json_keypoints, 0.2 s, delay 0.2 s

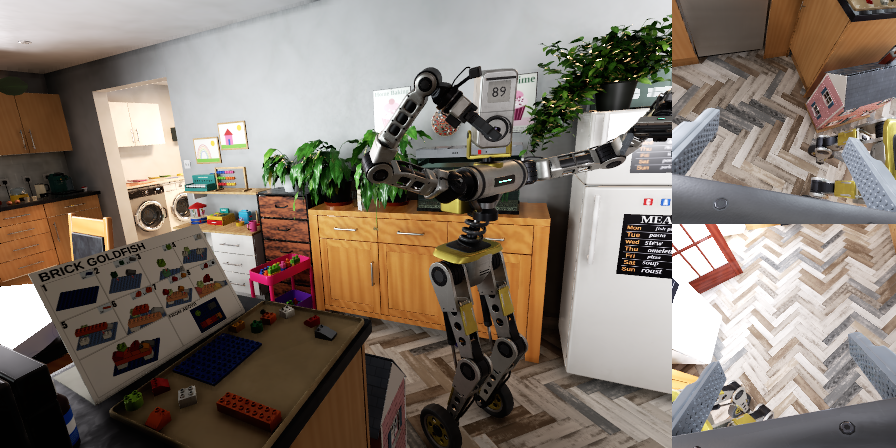R 305 -360 1381, 51 54 -67, 70 -71 -4, 110. L 456 172 1294, 1 -74 -68, -100 -5 3, 110. Base. Camera 898 -1185 1413, -83 49 -25, 52 85 -7
{"right": {"points": [243.6, -424.4, 1461.4, 259.4, -313.3, 1383.8, 350.6, -405.8, 1378.9]}, "left": {"points": [454.5, 260.1, 1375.3, 391.2, 168.5, 1296.3, 521.0, 174.6, 1292.2]}, "base": [0.0, 0.0, 0.000]}

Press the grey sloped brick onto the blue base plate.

{"right": {"points": [244.7, -424.8, 1461.2, 260.4, -313.7, 1383.5, 351.6, -406.1, 1378.5]}, "left": {"points": [456.0, 259.1, 1374.9, 392.6, 167.6, 1295.9, 522.4, 173.6, 1291.8]}, "base": [72.8, -5.2, -0.150]}
